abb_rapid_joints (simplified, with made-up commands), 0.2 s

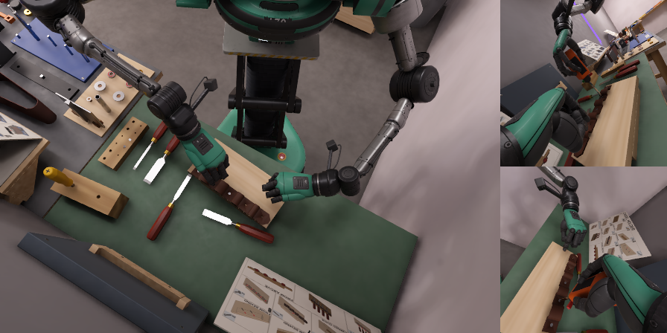R joints 82 69 -90 127 72 -47 13, 408 -132 1012, 2 1 -100, 66 75 2, 29, tips 14 19 124, 20 57 123, 3 68 126, -12 65 122, -28 84 110. L joints 35 38 -49 91 110 -52 -73, 441 15 928, 3 -50 -87, -6 87 -50, 0, tips 21 -44 81, 18 -48 125, 6 -44 74, -10 -40 66, -22 -39 60. Torso joints 343. Base. Camera 663 -55 1732, -33 2 -94, -5 100 4
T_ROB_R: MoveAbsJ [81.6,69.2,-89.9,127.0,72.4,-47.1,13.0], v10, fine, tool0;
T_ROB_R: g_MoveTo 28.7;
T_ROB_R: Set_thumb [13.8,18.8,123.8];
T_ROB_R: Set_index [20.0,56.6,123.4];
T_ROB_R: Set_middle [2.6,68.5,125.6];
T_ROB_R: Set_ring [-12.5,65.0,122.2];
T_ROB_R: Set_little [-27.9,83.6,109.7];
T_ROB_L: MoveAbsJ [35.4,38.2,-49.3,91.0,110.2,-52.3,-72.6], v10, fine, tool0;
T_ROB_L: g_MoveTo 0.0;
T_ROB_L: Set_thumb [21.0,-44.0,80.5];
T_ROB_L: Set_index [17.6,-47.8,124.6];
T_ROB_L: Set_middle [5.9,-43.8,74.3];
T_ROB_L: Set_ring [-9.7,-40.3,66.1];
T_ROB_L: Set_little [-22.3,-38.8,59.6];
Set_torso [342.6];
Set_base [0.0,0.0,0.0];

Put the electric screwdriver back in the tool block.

T_ROB_R: MoveAbsJ [81.9,69.5,-89.4,127.6,72.4,-47.7,13.7], v30, fine, tool0;
T_ROB_R: g_MoveTo 14.1;
T_ROB_R: Set_thumb [19.1,56.1,111.7];
T_ROB_R: Set_index [19.6,42.2,116.8];
T_ROB_R: Set_middle [4.1,53.9,121.1];
T_ROB_R: Set_ring [-11.5,57.3,119.3];
T_ROB_L: MoveAbsJ [35.3,38.3,-49.3,91.1,110.2,-52.3,-72.6], v10, fine, tool0;
T_ROB_L: Set_thumb [21.1,-44.1,80.6];
T_ROB_L: Set_index [16.8,-47.9,124.3];
T_ROB_L: Set_ring [-9.5,-40.0,66.3];
T_ROB_L: Set_little [-22.2,-39.0,60.0];
Set_base [0.0,0.1,0.0];
